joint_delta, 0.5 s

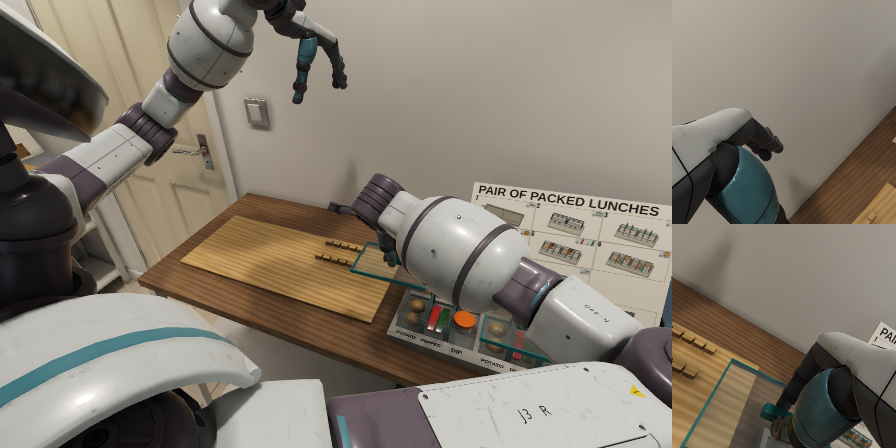R joints 96 39 -84 120 42 -80 72, 665 -17 153, 4 0 -100, 98 17 4, 1, tips 21 43 153, 24 71 156, 9 56 78. L joints 101 45 -42 106 62 -108 43, 720 240 487, 0 0 -100, -100 0 0, 119, tips 22 14 152, 30 -130 154, 6 -130 154. Torso joints 499. Base. Camera 88 -388 716, 59 57 -57, 66 -75 -6

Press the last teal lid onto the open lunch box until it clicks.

R485636506527522582428499t503515495i503485494m500500500 L499500499499500500499500 B500500500
